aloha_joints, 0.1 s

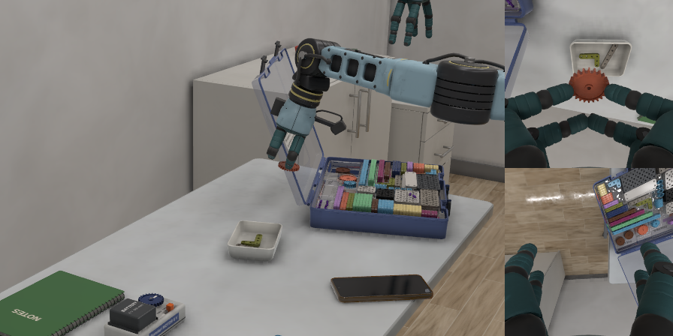R joints 117 25 -94 57 -73 109 127, 557 -191 1092, 0 -1 -100, 6 100 -1, 112, tips 19 -66 131, 19 66 131, -19 66 131, -19 -66 131. L joints 102 54 -100 77 85 -77 -46, 611 368 915, 29 9 -95, -33 95 -1, 28, tips 19 22 109, 19 -22 109, -19 -7 108, -19 5 109. Torso joints 600. Camera -76 1718 1413, 46 -83 -32, -87 -49 2
[1.773, 0.936, -1.750, 1.350, 1.482, -1.344, -0.809, 0.25, 0.019, 0.022, 0.109, 0.019, -0.022, 0.109, -0.019, -0.007, 0.108, -0.019, 0.005, 0.109, 2.043, 0.437, -1.642, 0.991, -1.282, 1.911, 2.221, 1.00, 0.019, -0.066, 0.131, 0.019, 0.066, 0.131, -0.019, 0.066, 0.131, -0.019, -0.066, 0.131, 0.600]

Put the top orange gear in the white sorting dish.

[1.629, 0.862, -1.761, 1.130, 1.474, -1.185, -0.927, 0.12, 0.019, 0.019, 0.107, 0.019, -0.018, 0.107, -0.019, -0.005, 0.107, -0.019, 0.003, 0.107, 2.043, 0.437, -1.642, 0.991, -1.281, 1.912, 2.222, 1.00, 0.019, -0.066, 0.131, 0.019, 0.066, 0.131, -0.019, 0.066, 0.131, -0.019, -0.066, 0.131, 0.600]
